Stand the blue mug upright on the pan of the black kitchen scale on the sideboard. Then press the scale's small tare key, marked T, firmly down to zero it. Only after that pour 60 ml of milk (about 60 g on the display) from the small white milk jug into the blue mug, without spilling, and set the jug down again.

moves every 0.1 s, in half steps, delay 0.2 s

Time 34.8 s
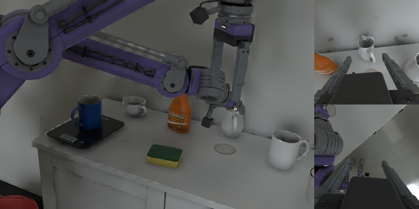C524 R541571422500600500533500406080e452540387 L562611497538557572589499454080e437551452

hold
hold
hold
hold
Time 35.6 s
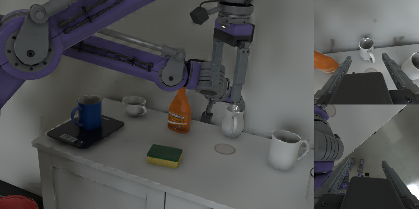C524 R541571422500600500533500406080e452540387 L561610496538557573589499454080e436550451

hold
hold
hold
hold
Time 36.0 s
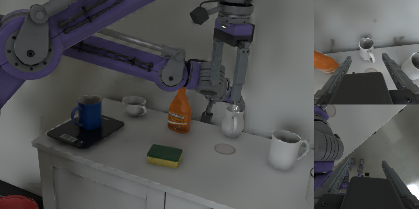C524 R541571422500600500533500406080e452540387 L561610496538557573589499454080e436550451

hold
hold
hold
hold
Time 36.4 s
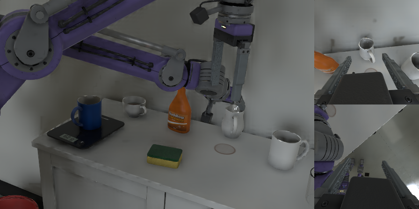C524 R541571422500600500533500406080e452540387 L561610496538557573589499454080e436550451

done
